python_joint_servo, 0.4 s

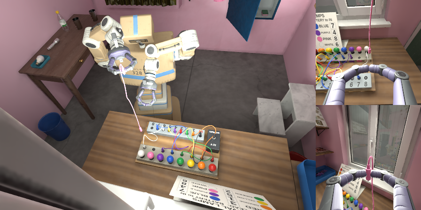R joints 159 -2 -101 56 -56 -5 -125, 563 -10 566, 96 26 -7, 26 -97 -1, 5, tips 0 -11 129, 0 11 129. L joints 146 5 -100 111 -70 -13 -85, 487 21 236, 81 -22 -54, -26 -97 0, 0, tips 0 9 129, 0 -5 130. Torso joints 304. Base. Camera 1097 163 1048, -60 -7 -80, 1 99 -10
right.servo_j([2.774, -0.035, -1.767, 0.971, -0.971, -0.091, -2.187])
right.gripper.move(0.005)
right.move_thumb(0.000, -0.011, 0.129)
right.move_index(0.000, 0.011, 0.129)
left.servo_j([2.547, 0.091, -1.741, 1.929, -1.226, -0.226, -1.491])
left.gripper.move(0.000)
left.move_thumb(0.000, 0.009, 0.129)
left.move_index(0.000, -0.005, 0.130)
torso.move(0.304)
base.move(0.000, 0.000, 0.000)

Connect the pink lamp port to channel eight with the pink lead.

right.gripper.move(0.000)
right.move_thumb(0.000, 0.006, 0.117)
right.move_index(0.000, -0.015, 0.112)
left.servo_j([2.488, 0.063, -1.781, 1.845, -1.183, -0.269, -1.558])
left.gripper.move(0.017)
left.move_thumb(0.000, 0.020, 0.131)
left.move_index(0.000, -0.019, 0.131)
